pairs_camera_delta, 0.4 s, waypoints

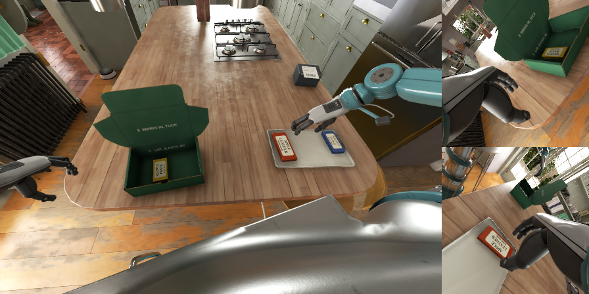R 307 -59 566, -2 43 90, -99 8 -6, 61, tips 15 9 124, 21 85 126, 4 85 125. L -439 102 438, 0 57 82, -20 80 -56, 60, tips 15 -9 124, 21 -84 125, 4 -84 126. Base. Head -18 55. Camera 1475, 0 -57 -82

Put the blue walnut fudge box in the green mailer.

R: position x=+147 y=-20 z=+21 rotation rx=+0.1 ry=+1.1 rz=+1.2 grip=+1 thumb thumb_x=+0 thumb_y=+0 thumb_z=+0 index index_x=+0 index_y=+0 index_z=+0 middle middle_x=+0 middle_y=+0 middle_z=+0 | L: position x=+0 y=+0 z=+0 grip=+1 thumb thumb_x=+0 thumb_y=+0 thumb_z=+0 index index_x=+0 index_y=+0 index_z=+0 middle middle_x=+0 middle_y=+0 middle_z=+0 | base forward=+0 left=+0 turn_left=+0.0
